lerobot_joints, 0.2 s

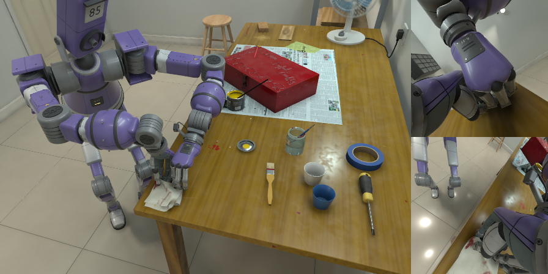R joints 130 -4 -89 53 102 -87 -79, 582 83 21, 32 -28 -91, -64 65 -42, 0, tips 15 34 123, 21 49 124, 4 47 125, -12 44 120. L joints 118 58 -89 100 94 -19 -10, 633 122 26, 29 -35 -89, -63 63 -45, 0, tips 21 -33 123, 21 -48 125, 5 -45 125, -13 -47 122. Torso joints 214. Camera 1293 -64 767, -71 32 -63, 45 89 -6
{"right_j1.pos": 129.7, "right_j2.pos": -3.5, "right_j3.pos": -88.8, "right_j4.pos": 53.1, "right_j5.pos": 101.6, "right_j6.pos": -87.4, "right_j7.pos": -78.9, "right_grip.pos": 0, "right_thumb_x.pos": 15.4, "right_thumb_y.pos": 33.6, "right_thumb_z.pos": 122.9, "right_index_x.pos": 21.1, "right_index_y.pos": 49.3, "right_index_z.pos": 124.5, "right_middle_x.pos": 3.9, "right_middle_y.pos": 47.2, "right_middle_z.pos": 125.3, "right_ring_x.pos": -12.2, "right_ring_y.pos": 44.1, "right_ring_z.pos": 120.2, "left_j1.pos": 117.6, "left_j2.pos": 57.6, "left_j3.pos": -89.3, "left_j4.pos": 100.3, "left_j5.pos": 93.6, "left_j6.pos": -18.9, "left_j7.pos": -10.3, "left_grip.pos": 0, "left_thumb_x.pos": 20.8, "left_thumb_y.pos": -33.2, "left_thumb_z.pos": 123.0, "left_index_x.pos": 21.0, "left_index_y.pos": -47.7, "left_index_z.pos": 124.8, "left_middle_x.pos": 4.9, "left_middle_y.pos": -45.0, "left_middle_z.pos": 124.5, "left_ring_x.pos": -12.9, "left_ring_y.pos": -46.5, "left_ring_z.pos": 121.9, "t1.pos": 214.0}

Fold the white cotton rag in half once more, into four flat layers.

{"right_j1.pos": 129.2, "right_j2.pos": -3.4, "right_j3.pos": -88.4, "right_j4.pos": 53.0, "right_j5.pos": 106.3, "right_j6.pos": -86.4, "right_j7.pos": -79.4, "right_grip.pos": 0, "right_thumb_x.pos": 19.8, "right_thumb_y.pos": 66.2, "right_thumb_z.pos": 107.5, "right_index_x.pos": 19.1, "right_index_y.pos": 31.8, "right_index_z.pos": 115.0, "right_middle_x.pos": 5.3, "right_middle_y.pos": 35.5, "right_middle_z.pos": 118.4, "right_ring_x.pos": -11.9, "right_ring_y.pos": 42.5, "right_ring_z.pos": 118.8, "left_j1.pos": 120.3, "left_j2.pos": 59.1, "left_j3.pos": -90.2, "left_j4.pos": 101.8, "left_j5.pos": 92.9, "left_j6.pos": -25.5, "left_j7.pos": -7.7, "left_grip.pos": 0, "left_thumb_x.pos": 20.3, "left_thumb_y.pos": -66.3, "left_thumb_z.pos": 107.1, "left_index_x.pos": 18.2, "left_index_y.pos": -25.6, "left_index_z.pos": 113.4, "left_middle_x.pos": 4.9, "left_middle_y.pos": -35.8, "left_middle_z.pos": 119.4, "left_ring_x.pos": -12.9, "left_ring_y.pos": -46.5, "left_ring_z.pos": 122.0, "t1.pos": 213.8}
